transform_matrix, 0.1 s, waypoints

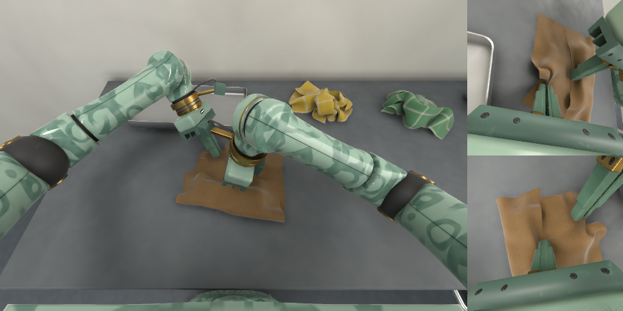R 393 12 881, 6 27 -96, 98 -18 1, 0. L 474 46 881, -42 -45 -79, -91 24 35, 2. Base. Head 0 55. Camera 156 0 1317, 57 0 -82, 0 -100 0
right matrix: 0.168 0.984 0.058 0.393 0.947 -0.177 0.269 0.012 0.275 0.010 -0.961 0.881; gripper: 0.000
left matrix: -0.030 -0.907 -0.420 0.474 -0.862 0.236 -0.448 0.046 0.506 0.349 -0.789 0.881; gripper: 0.002
base: 0.000 0.000 0.000
head: 0.000 0.960

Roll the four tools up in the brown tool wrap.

right matrix: 0.167 0.984 0.055 0.393 0.947 -0.176 0.269 0.013 0.274 0.007 -0.962 0.881; gripper: 0.001
left matrix: -0.030 -0.907 -0.420 0.474 -0.862 0.236 -0.449 0.046 0.506 0.348 -0.789 0.880; gripper: 0.003
base: -0.001 0.000 0.000
head: 0.009 0.958
